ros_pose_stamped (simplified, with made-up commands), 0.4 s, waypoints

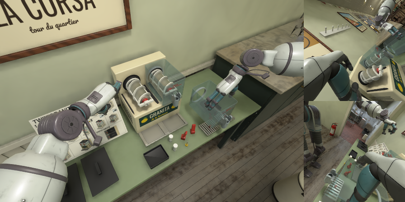R 479 -273 242, 2 0 -100, 0 100 0, 119, tips 22 -20 148, 30 138 150, 6 135 153. L 641 244 403, 53 -31 -79, -35 77 -53, 28, tips 24 -24 133, 25 -92 135, 8 -54 92. Base. Camera 189 301 869, 58 -31 -75, -50 -87 -2
right_pose: {position: {x: 0.4786, y: -0.2734, z: 0.2418}, orientation: {x: 0.001, y: 1.000, z: -0.002, w: 0.010}}
right_gripper: {position: 0.1190}
right_thumb: {thumb_x: 0.0216, thumb_y: -0.0204, thumb_z: 0.1479}
right_index: {index_x: 0.0300, index_y: 0.1381, index_z: 0.1495}
right_middle: {middle_x: 0.0059, middle_y: 0.1348, middle_z: 0.1525}
left_pose: {position: {x: 0.6413, y: 0.2438, z: 0.4029}, orientation: {x: -0.246, y: 0.914, z: -0.231, w: 0.227}}
left_gripper: {position: 0.0284}
left_thumb: {thumb_x: 0.0239, thumb_y: -0.0241, thumb_z: 0.1328}
left_index: {index_x: 0.0245, index_y: -0.0919, index_z: 0.1348}
left_middle: {middle_x: 0.0084, middle_y: -0.0540, middle_z: 0.0924}
base: {forward: 0.0000, left: 0.0000, turn_left: 0.000}

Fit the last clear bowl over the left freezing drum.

right_pose: {position: {x: 0.4057, y: -0.2055, z: 0.2638}, orientation: {x: -0.002, y: 1.000, z: 0.003, w: 0.013}}
right_thumb: {thumb_x: 0.0199, thumb_y: 0.0037, thumb_z: 0.1529}
right_index: {index_x: 0.0294, index_y: 0.1148, index_z: 0.1563}
right_middle: {middle_x: 0.0059, middle_y: 0.1243, middle_z: 0.1541}
left_pose: {position: {x: 0.6413, y: 0.2443, z: 0.4038}, orientation: {x: -0.246, y: 0.914, z: -0.231, w: 0.227}}
left_gripper: {position: 0.0287}
left_thumb: {thumb_x: 0.0240, thumb_y: -0.0242, thumb_z: 0.1328}
left_index: {index_x: 0.0246, index_y: -0.0917, index_z: 0.1345}
left_middle: {middle_x: 0.0084, middle_y: -0.0545, middle_z: 0.0920}
base: {forward: -0.0001, left: 0.0000, turn_left: 0.000}
